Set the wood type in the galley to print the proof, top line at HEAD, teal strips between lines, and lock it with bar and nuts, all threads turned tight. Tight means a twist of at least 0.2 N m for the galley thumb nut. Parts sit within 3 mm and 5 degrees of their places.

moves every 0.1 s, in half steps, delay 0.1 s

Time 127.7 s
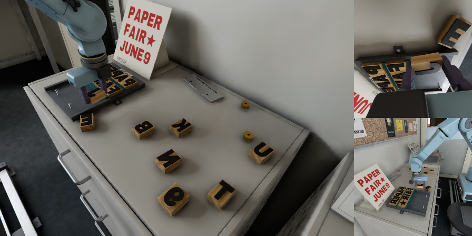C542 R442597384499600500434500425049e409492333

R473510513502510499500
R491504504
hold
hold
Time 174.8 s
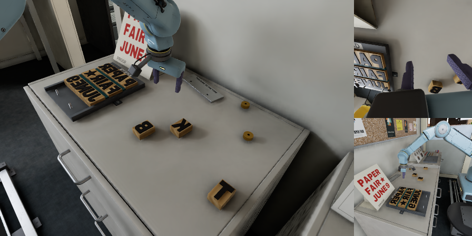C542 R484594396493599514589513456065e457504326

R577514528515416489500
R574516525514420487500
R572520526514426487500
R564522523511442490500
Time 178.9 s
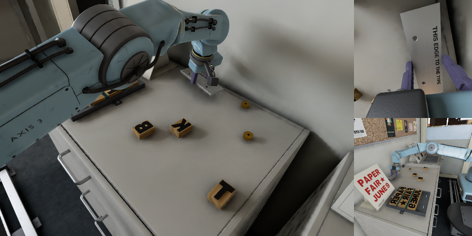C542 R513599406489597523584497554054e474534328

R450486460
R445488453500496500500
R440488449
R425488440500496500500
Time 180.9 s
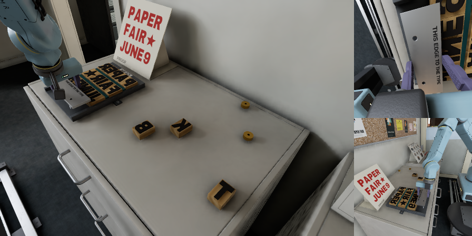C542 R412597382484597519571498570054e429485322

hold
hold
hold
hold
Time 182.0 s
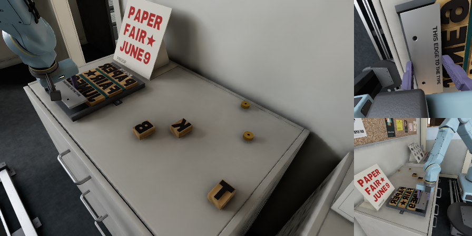C542 R408599384486597521572495570054e425486324

R498500501505500496500
R500502500503500496500
R500502500
R500502500
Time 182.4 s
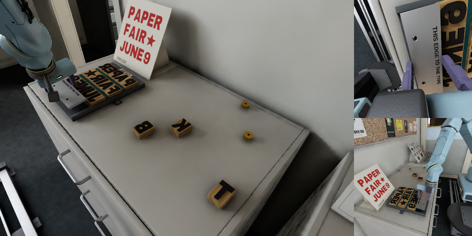C542 R408600384490596525571489569054e422485324

R501504497
R499504498
R500506500
R501506502
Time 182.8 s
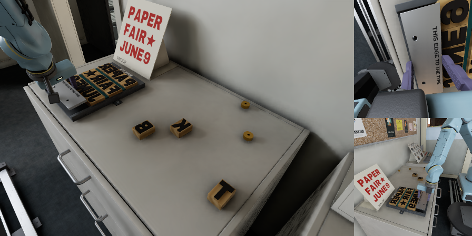C542 R407601384490596525571489569054e421485325

R500504500
R500502500
hold
hold
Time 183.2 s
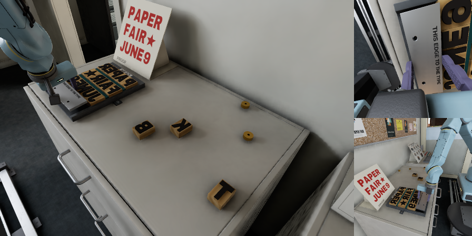C542 R408602384490596525571489569054e421486325

hold
R500500500503500496500
R500502500506500495500
R498502501508500494500
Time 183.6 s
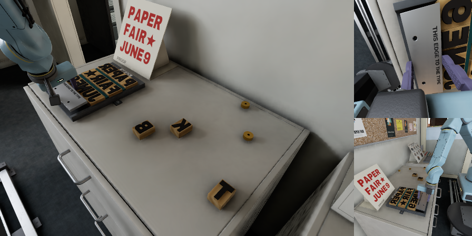C542 R408602384491596526571488569054e420486326

R500502500506500493500
R499502498504500494500
R499502498503500496510
R499502498500500500504
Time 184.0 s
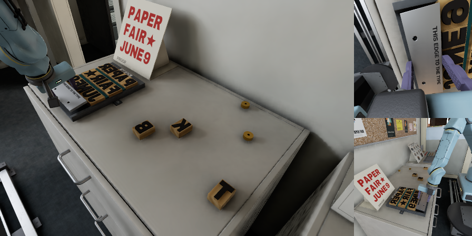C542 R408603385496595531570481568055e415485326

hold
hold
hold
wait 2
R500494500
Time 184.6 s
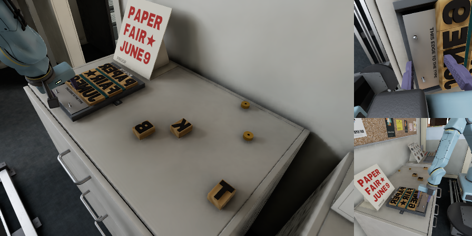C542 R407603384496595530571481568058e415485326

R500490500
R500486500
R504486500
R525482501501504502500
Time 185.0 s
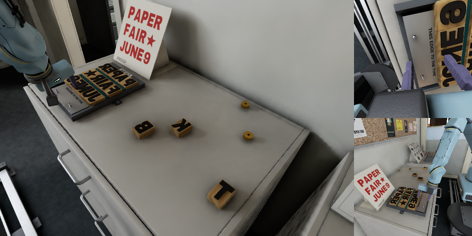C542 R408601384496595530571482568058e415484325

R552478502501510502500
R589478502499518503500
R616480502500524504479
R631484502501528506500
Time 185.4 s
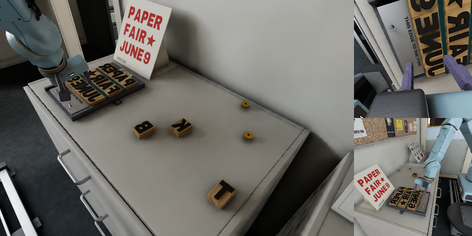C542 R422596385497595531577483561058e423482321

R631488502501528506500
R631490502501528506500
R636492502503530505500
R632494504503528505500e562518486
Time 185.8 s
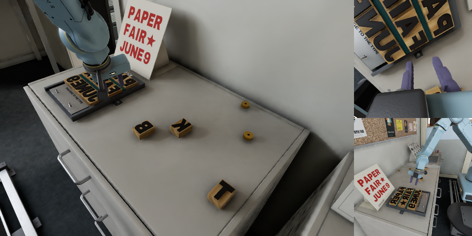C542 R448594385499595532588486545037e441484316

R636496502503528505500e561524489
R636500502503528505500e563530488
R631502502503528505500e562538491
R634502503503530505500e561542493
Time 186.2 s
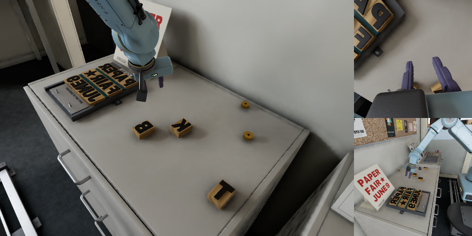C542 R481593386502594534597490523037e455489313

R634504503503528505500
R633508501503528505500
R636510502503530505500
R636512502503530505500
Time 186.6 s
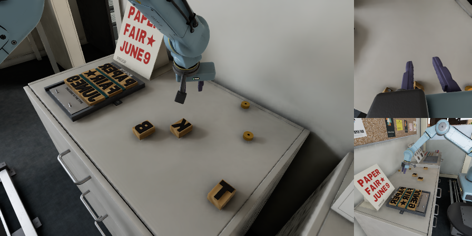C542 R510594386505594534600495501037e468500312

R630514503503528505500
R616516502504526505500
R606516503504524505500
R583516503504518503500
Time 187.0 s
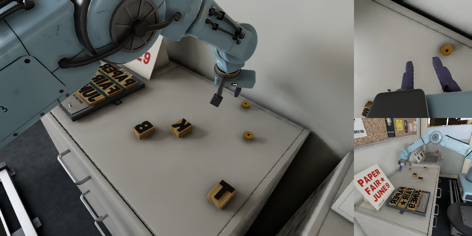C542 R537597387508593535598499480037e480517314

R558514501503510501500
R531508501
R513504500
hold
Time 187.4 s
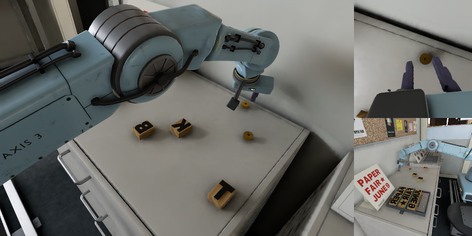C542 R548600387509593536597501474037e485532315

hold
hold
R508502498498502501500
R516504497
R514508496
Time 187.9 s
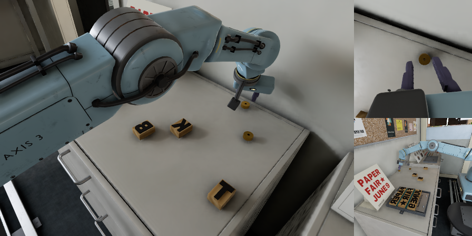C542 R549600387509593535596501473037e485534316

R505508497499500498500
R500520500
R500532500
R502528499
